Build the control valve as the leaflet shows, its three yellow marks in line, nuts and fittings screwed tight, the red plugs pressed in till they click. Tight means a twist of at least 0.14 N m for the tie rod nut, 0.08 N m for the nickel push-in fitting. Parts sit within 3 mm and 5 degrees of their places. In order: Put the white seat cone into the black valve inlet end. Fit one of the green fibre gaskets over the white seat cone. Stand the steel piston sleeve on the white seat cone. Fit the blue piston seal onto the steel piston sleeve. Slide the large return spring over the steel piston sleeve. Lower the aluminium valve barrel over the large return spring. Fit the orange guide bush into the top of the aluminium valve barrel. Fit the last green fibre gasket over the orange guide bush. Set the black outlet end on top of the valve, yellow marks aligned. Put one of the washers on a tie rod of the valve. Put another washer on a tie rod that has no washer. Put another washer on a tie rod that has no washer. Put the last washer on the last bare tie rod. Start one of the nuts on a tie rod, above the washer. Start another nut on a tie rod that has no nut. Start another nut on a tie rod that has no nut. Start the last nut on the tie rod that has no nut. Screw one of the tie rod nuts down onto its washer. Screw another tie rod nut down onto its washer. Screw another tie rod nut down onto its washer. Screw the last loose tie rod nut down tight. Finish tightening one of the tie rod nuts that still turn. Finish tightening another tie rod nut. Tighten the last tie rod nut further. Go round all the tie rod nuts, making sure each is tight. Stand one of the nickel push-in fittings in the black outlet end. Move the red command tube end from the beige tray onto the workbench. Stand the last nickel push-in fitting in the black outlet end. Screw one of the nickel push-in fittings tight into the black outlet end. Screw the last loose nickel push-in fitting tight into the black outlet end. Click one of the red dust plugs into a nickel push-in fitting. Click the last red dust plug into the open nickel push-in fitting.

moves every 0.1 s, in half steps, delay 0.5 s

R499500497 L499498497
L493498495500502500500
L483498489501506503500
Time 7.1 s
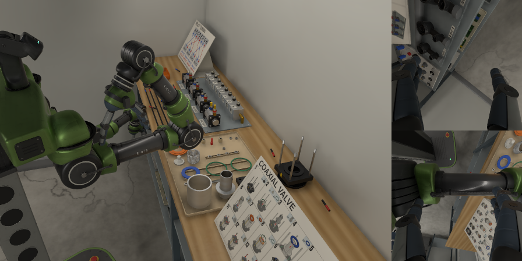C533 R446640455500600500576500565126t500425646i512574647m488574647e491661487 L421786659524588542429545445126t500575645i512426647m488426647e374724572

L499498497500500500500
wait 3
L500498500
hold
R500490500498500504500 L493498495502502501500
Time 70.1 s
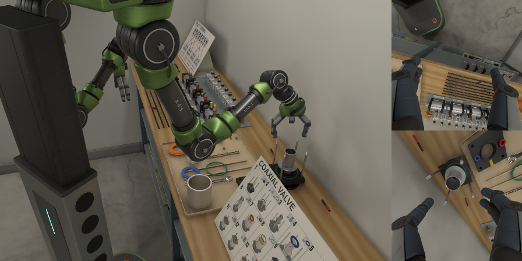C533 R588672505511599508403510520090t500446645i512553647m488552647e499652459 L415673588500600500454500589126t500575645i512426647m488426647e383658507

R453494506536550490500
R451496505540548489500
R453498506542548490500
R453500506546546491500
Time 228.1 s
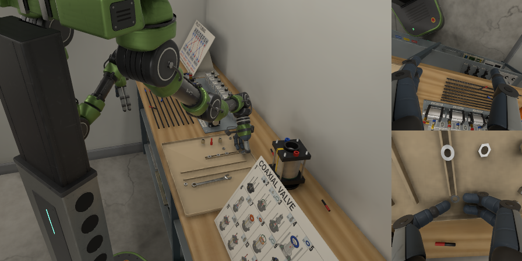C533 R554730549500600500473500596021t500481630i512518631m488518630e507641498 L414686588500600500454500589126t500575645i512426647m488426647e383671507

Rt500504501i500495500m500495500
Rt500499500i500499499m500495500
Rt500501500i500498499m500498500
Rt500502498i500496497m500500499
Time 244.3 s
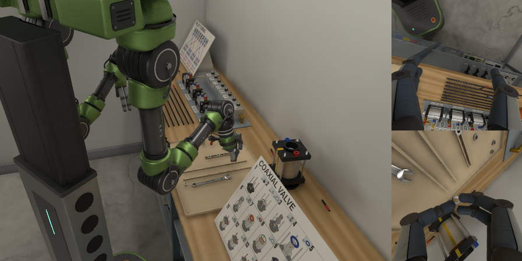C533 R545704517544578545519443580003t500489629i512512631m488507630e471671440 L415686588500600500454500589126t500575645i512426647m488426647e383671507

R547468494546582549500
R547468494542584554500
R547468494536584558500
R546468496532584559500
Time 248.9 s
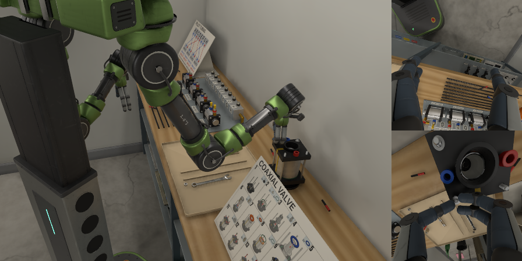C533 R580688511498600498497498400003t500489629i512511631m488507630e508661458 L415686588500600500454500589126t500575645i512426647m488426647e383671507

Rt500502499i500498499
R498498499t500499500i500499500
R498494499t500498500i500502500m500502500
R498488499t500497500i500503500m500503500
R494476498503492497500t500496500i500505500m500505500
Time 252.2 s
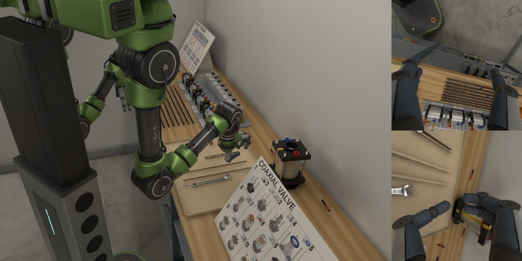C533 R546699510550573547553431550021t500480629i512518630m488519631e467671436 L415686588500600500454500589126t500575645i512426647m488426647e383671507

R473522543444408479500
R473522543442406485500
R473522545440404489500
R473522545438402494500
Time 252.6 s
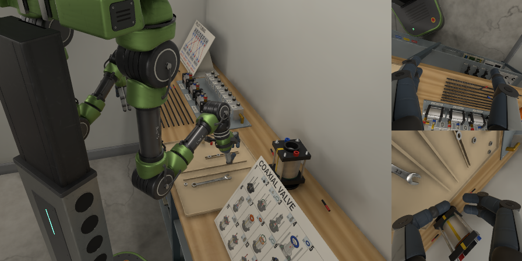C533 R540703515543578546510445583021t500480629i512518630m488519631e468671436 L415686588500600500454500589126t500575645i512426647m488426647e383671507

R475522544441402499500
R479518539448412502500
R484516532457426506500
R485512529466438506500
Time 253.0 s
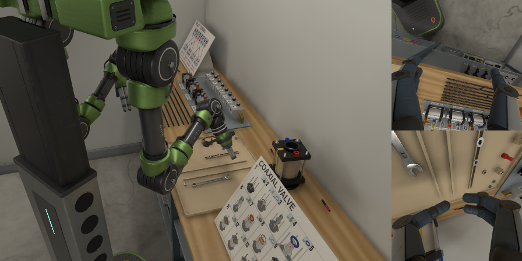C533 R537706521532585541468469589021t500480629i512518630m488519631e471671441 L415686588500600500454500589126t500575645i512426647m488426647e383671507

R488512527471442509500
R485516535471430509500
R482520542473416509500
R480522548478404507500
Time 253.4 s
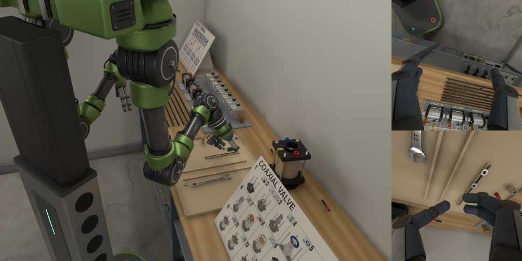C533 R532711529515596522422497563021t500480629i512518630m488519631e475670449 L415686588500600500454500589126t500575645i512426647m488426647e383671507

R481520546483404505500
R482518538490418503500
R488512527496438500500
R492506516500462500500
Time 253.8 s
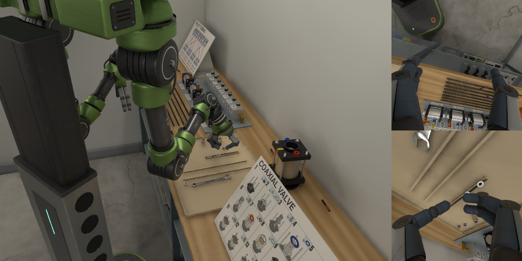C533 R530713533505599509406502533021t500480629i512518630m488519631e477669454 L414686588500600500454500589126t500575645i512426647m488426647e383671507

R495502507500480500500
hold
hold
hold
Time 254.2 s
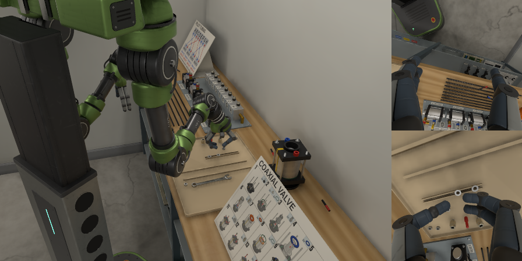C533 R527716540500600501401500490021t500480629i512518630m488519631e478669457 L415686588500600500454500589126t500575645i512426647m488426647e383671507

hold
R499506497
R497514497
R497530497502500501500
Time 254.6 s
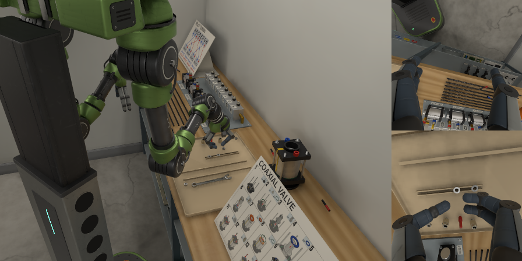C533 R526717542500600500404500473021t500480629i512518630m488519631e477669457 L414686588500600500454500589126t500575645i512426647m488426647e383671507

R494544498
R496550499
R497548497
R499536497
R499524497501498498500
R499512497
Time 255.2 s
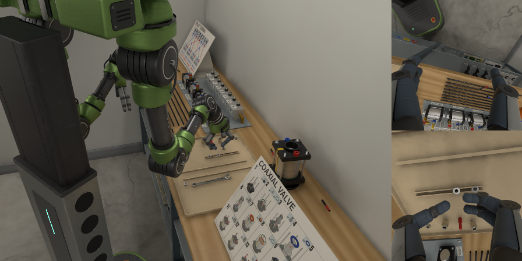C533 R526718542500600500404500473021t500480629i512518630m488519631e477669457 L414686588500600500454500589126t500575645i512426647m488426647e383671507

R499506497
R499502497500500500500
hold
hold
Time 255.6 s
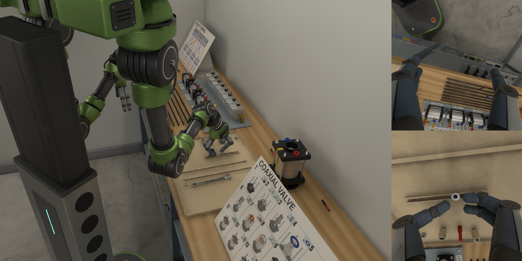C533 R525726542499600500404500473021t500480629i512518630m488519631e477669456 L414686588500600500454500589126t500575645i512426647m488426647e383671507

Rt500500501
hold
hold
Rt500505500i500495500m500495500
hold
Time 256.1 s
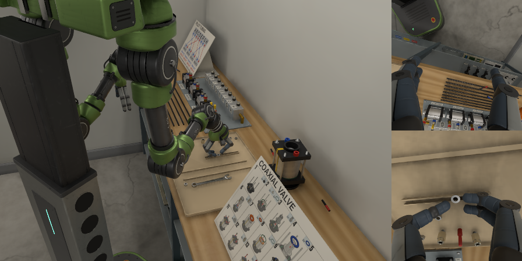C533 R525728542500600501404500472021t500480629i512518630m488519631e477669456 L414686588500600500454500589126t500575645i512426647m488426647e383671507

Rm500495500
Rt500504501i500495500m500495500
Rt500504501i500495500m500495500
Rt500504501i500495500m500495500
Rt500504500i500495500m500495500
Rt500499500i500500499m500495500
Rt500501499i500499499m500500499
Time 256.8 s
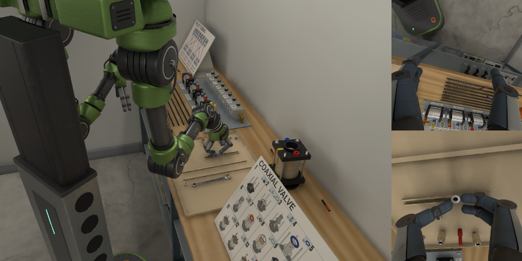C533 R525728542500600501404500472012t500485629i512514630m488514631e477669456 L414686588500600500454500589126t500575645i512426647m488426647e383671507

Rt500503498i500497498m500500499
Rt500504498m500500498
Rm500499499
hold
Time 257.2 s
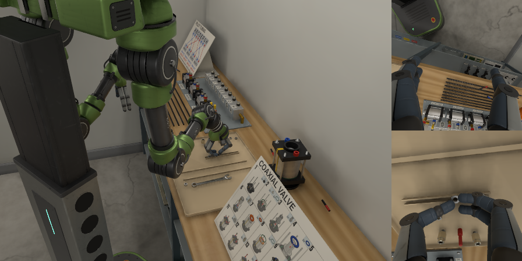C533 R526728542500600501404500472004t500488630i512511631m488509631e477669456 L414686588500600500454500589126t500575645i512426647m488426647e383671507

R499498497t500503499i500496498
R499494497
R499484497
R498474499
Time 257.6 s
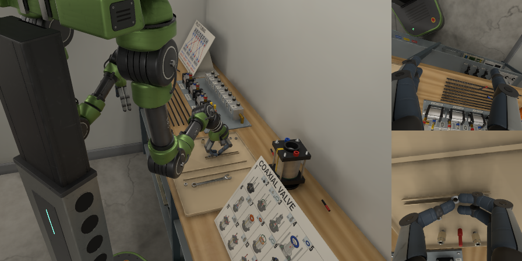C533 R525728542500600500404500472004t500488629i512511631m488507630e477669456 L414686588500600500454500589126t500575645i512426647m488426647e383671507

R498464499
R498464499
R501468498
R501476498
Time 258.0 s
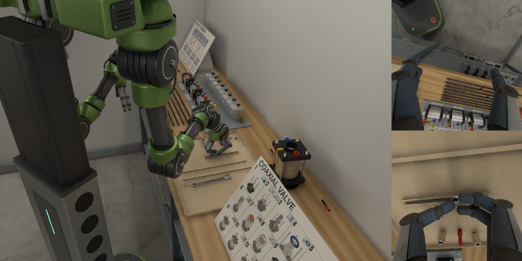C533 R525728542500600500404500472003t500489629i512511631m488507629e477669456 L414686588500600500454500589126t500575645i512426647m488426647e383671507

hold
hold
hold
hold
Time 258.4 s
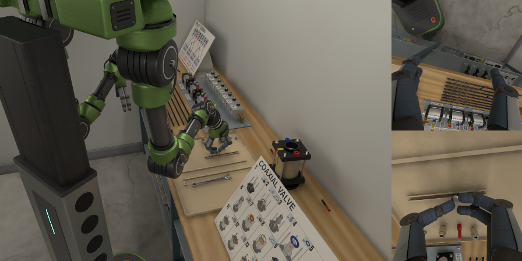C533 R525724542500600500404500472003t500489629i512511631m488507629e477669456 L414686588500600500454500589126t500575645i512426647m488426647e383671507

R502480494500502500500
R508456490500504500500
R517414483500508500500
R526378476500512500500
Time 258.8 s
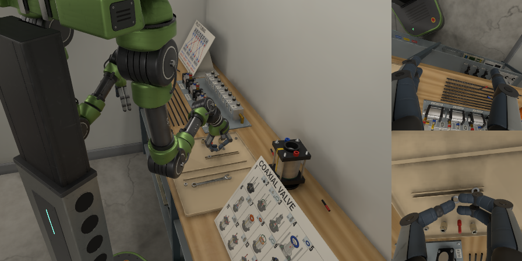C533 R525721542500600500404500472003t500489629i512511631m488507629e477669456 L414686588500600500454500589126t500575645i512426647m488426647e383671507

R532348471500516500500
R538338465500520500500
R551350455500526500500
R567374440499534502500
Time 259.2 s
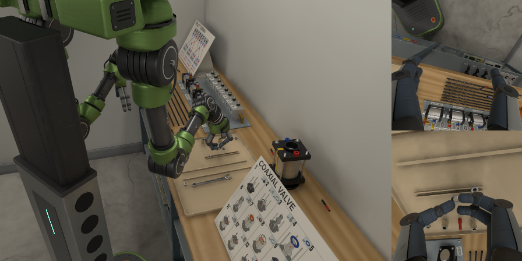C533 R526717541500600500404500474003t500489629i512511631m488507629e477669456 L414686588500600500454500589126t500575645i512426647m488426647e383671507

R592414419499546502500
R613448401499556502500
R629476388498564499500
R636490380498568499500
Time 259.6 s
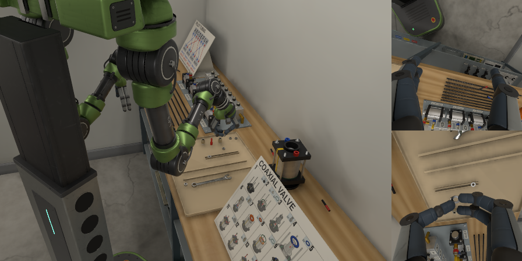C533 R531695537500600501402500482003t500489629i512511631m488507629e479668458 L414686588500600500454500589126t500575645i512426647m488426647e383671507

R639496377498570499500
R639498377498570499500
R636500380498568499500
R627504387498564499500
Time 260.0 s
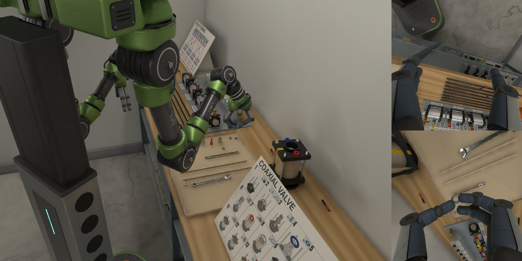C533 R545682525499600501400499506003t500489629i512511631m488507629e485667462 L414686588500600500454500589126t500575645i512426647m488426647e383671507

R603512406499552497500
R574518432499538497500
R542520460
R520518480
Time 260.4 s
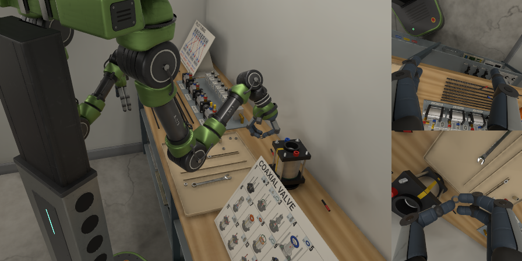C533 R567681507499600501409499541003t500489629i512511631m488507629e493665462 L415686588500600500454500589126t500575645i512426647m488426647e383671507

hold
hold
R498502499
hold
